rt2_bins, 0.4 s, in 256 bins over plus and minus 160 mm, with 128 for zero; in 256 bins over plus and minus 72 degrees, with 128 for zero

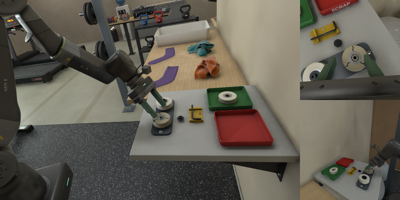R 564 150 69, 43 -37 -82, -66 -75 0, 64. Camera 495 -420 467, 7 85 -52, 96 -19 -19

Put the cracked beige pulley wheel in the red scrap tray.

0 108 134 126 114 113 131 50
